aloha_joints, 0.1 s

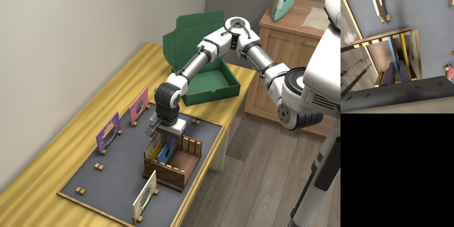R joints 39 100 -94 126 96 -81 -10, 598 155 120, 0 0 -100, 100 10 0, 15. Torso joints 675. Base. Camera 167 854 1052, 37 -62 -69, -85 -52 0
[0.685, 1.743, -1.635, 2.199, 1.669, -1.422, -0.168, 0.13, 0.675, 0.000, 0.000, 0.000]

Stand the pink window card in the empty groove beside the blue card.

[0.695, 1.763, -1.584, 2.195, 1.715, -1.452, -0.178, 0.36, 0.675, 0.000, 0.000, 0.000]
